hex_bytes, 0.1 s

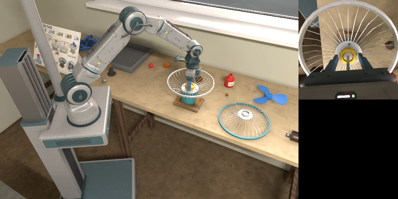R 187 848 1067, -1 100 0, 35 0 94, 64. Base. Camera 1753, -3 66 75, 100 5 0

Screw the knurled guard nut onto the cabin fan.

8008008008017FF7F5C93800800800
